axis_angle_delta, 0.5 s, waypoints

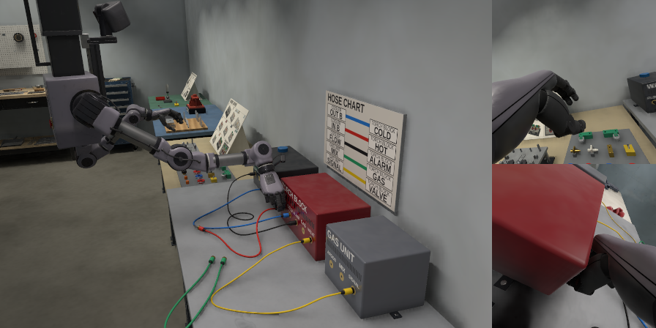R 629 -503 69, 18 3 -98, -25 -97 -7, 9, tips 14 35 123, 21 59 125, 5 59 124, -12 43 55, -28 40 50. L 491 260 259, 58 -35 -74, -81 -12 -58, 41, tips 15 -19 124, 23 -75 125, 5 -74 125, -13 -75 122, -34 -75 109. Base. Camera -129 -1711 726, 43 84 -32, 88 -46 -3

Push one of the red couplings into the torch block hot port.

right position: -0.5 0.0 -0.1; rotation: 0.15 -0.84 0.52 0.3; gripper: 0.0; thumb: 0.6 3.3 -1.6; index: -0.1 -1.8 -0.8; middle: 0.0 -1.7 -1.0; ring: 0.0 0.0 0.0; little: 0.0 0.0 0.0
left position: 0.1 0.0 0.1; rotation: 0.36 -0.93 0.01 0.1; gripper: 4.1; thumb: 0.1 0.0 0.0; index: 0.0 0.1 0.0; middle: 0.0 0.0 0.0; ring: 0.0 0.0 0.0; little: 0.0 0.0 0.0
base: 0.0 0.0 0.0
